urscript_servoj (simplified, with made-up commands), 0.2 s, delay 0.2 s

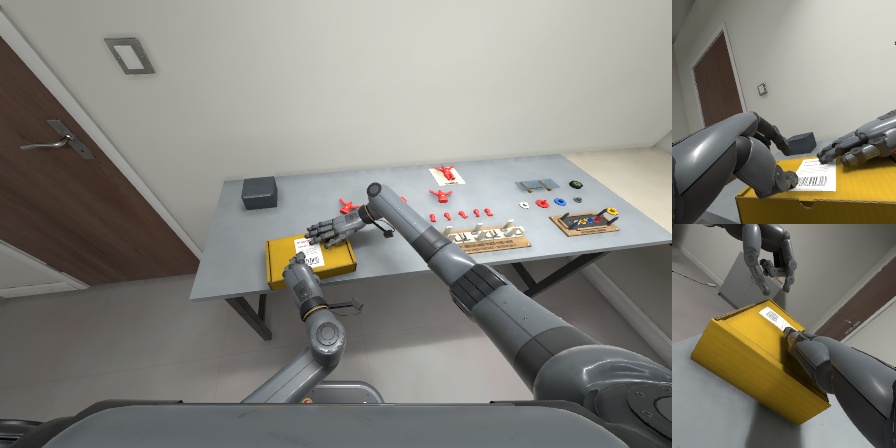R joints 41 18 -33 61 90 -73 -81, 570 -2 11, -2 29 -96, -19 94 29, 29, tips 58 103 74, 33 143 96, 6 155 99, -22 144 97. L joints -14 16 -53 104 -86 -76 117, 436 88 100, 76 13 -64, -48 -57 -67, 12, tips 17 -27 124, 25 -66 125, 6 -44 75, -13 -40 66. Torso joints 675. Base. Head 0 50. Camera 120 0 646, 65 0 -76, 0 -100 0
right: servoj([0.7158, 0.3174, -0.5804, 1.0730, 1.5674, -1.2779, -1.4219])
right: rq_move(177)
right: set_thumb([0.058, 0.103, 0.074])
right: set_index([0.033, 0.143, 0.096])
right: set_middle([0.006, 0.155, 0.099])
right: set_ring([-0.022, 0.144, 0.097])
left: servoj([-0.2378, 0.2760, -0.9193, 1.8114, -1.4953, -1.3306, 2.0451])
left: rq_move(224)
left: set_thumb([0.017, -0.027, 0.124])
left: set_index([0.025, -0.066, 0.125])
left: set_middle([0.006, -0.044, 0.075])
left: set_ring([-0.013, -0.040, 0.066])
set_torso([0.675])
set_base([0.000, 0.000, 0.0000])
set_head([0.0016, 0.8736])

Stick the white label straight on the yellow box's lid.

right: servoj([0.7299, 0.3050, -0.5753, 1.0393, 1.5667, -1.2852, -1.4315])
right: rq_move(248)
right: set_index([0.031, 0.121, 0.114])
right: set_middle([0.006, 0.121, 0.125])
right: set_ring([-0.021, 0.144, 0.097])
left: servoj([-0.2357, 0.2736, -0.9179, 1.8082, -1.4918, -1.3286, 2.0428])
left: set_thumb([0.016, -0.027, 0.123])
left: set_middle([0.006, -0.044, 0.074])
set_torso([0.674])
set_base([0.000, 0.000, -0.0004])
